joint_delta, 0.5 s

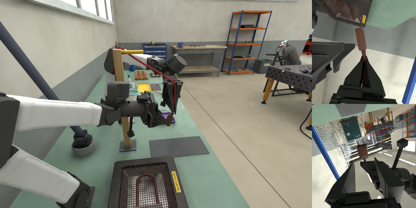R joints 51 -23 141 -15 127 12, 360 -77 198, 96 23 -18, -22 97 8, 56. L joints 34 21 77 30 40 -29, 409 -76 222, -1 -92 -40, 100 0 -3, 6. Camera 273 -578 513, 11 89 -44, 99 -13 -1

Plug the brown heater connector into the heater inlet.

R422556407604377526486 L500500500500500500496
